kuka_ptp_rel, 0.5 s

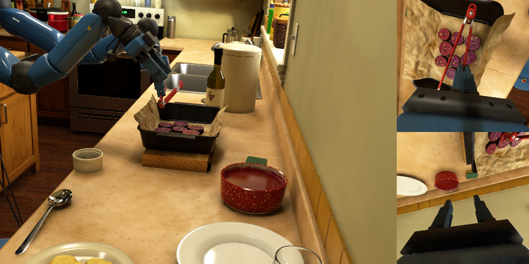R joints 2 59 78 5 -93 2, 808 -225 1226, 70 5 -71, 0 100 7, 50. L joints -14 62 57 7 -99 110, 762 26 1103, 29 -19 -94, -96 -10 -28, 3. Torso joints 672. Camera 1005 -1408 1478, -7 94 -33, 99 10 7

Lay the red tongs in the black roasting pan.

R: PTP_REL {A1 0.02, A2 -0.02, A3 0.06, A4 0.02, A5 -0.03, A6 -0.01}
L: PTP_REL {A1 -0.44, A2 4.19, A3 -15.74, A4 -0.16, A5 9.44, A6 0.18}
L: GRIP(0.0)
